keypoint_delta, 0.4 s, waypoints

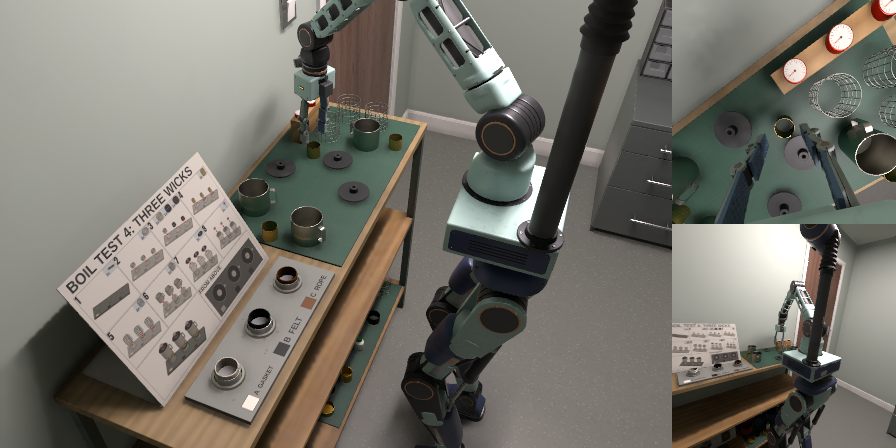R -58 913 1395, -4 100 2, 67 1 74, 56. Base. Camera 1004, 0 67 74, 100 0 0

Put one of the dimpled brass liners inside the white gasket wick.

R499534503 B500500500
